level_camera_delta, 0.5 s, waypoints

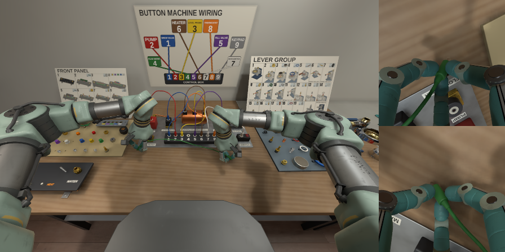R 183 530 363, 29 95 -5, -94 30 16, 12, tips 0 -18 145, 11 6 145, -10 5 145. L -226 483 383, -29 96 -3, -95 -29 -12, 9, tips 0 14 144, 10 -7 145, -10 -7 144. Base. Head 0 42. Camera 549, 0 68 73, 100 0 0

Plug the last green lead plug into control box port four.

R474420497501498500488t500510496i486492493m513494493 L520453473503504500491t500495497i486504493m515504492 B500500500 E500500
